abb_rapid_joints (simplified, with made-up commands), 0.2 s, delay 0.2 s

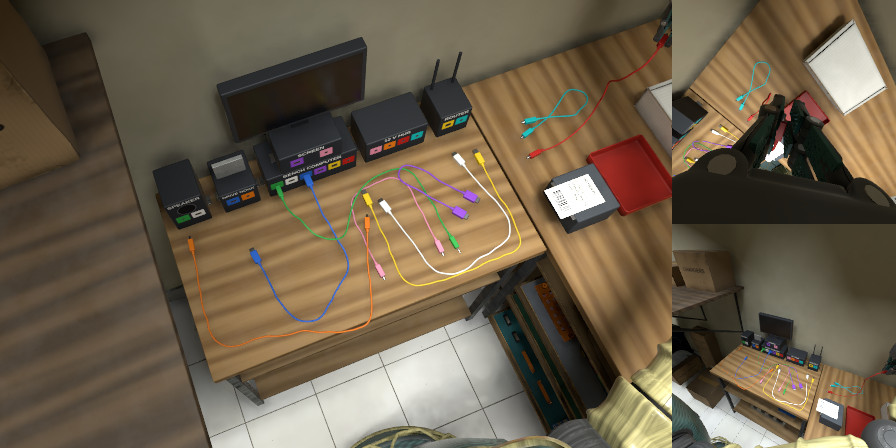R joints 139 58 36 55 -65 -96 44, 742 -792 329, 0 1 -100, -84 -54 0, 11. Torso joints 534. Camera 206 136 1320, 36 -13 -92, -36 -93 -1
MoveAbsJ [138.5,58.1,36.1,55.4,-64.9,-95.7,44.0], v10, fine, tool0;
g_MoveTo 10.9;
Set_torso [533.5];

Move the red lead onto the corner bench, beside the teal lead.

MoveAbsJ [128.5,57.8,37.7,46.4,-63.6,-90.9,21.3], v300, fine, tool0;
g_MoveTo 0.0;
